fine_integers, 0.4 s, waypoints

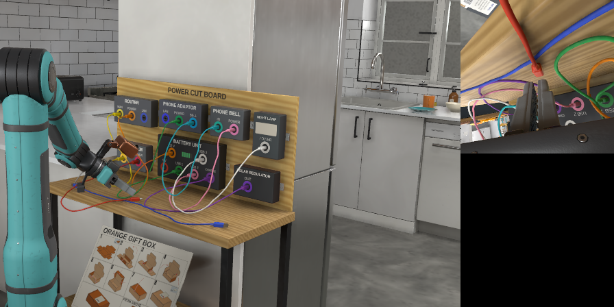R 520 271 35, 72 -36 -59, 44 90 0, 4. Camera -525 -1259 545, 68 70 -20, 72 -69 4
51963,27094,3546,5030,21610,-2539,444

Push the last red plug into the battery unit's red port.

52122,27234,3146,3223,21536,-1656,2000
